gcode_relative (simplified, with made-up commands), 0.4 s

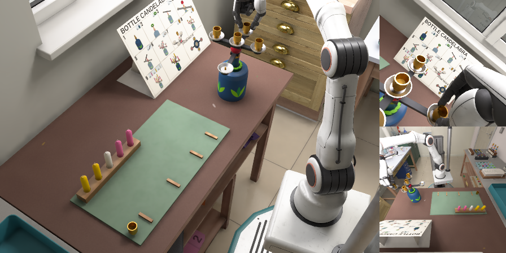R 470 -456 1027, 1 2 -100, 100 -8 0, 8, tips 12 46 176, 24 88 178, 9 63 99, -13 57 89, -30 58 80. Camera 188 834 1934, 24 -62 -75, -93 -37 1

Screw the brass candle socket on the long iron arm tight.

G91 G1 X-0.1 Y-0.1 Z0.0 A0.0 B0.0 C0.0 S13.4
M100 (thumb) -3.5 -21.7 4.5
M100 (index) -2.9 21.7 4.5
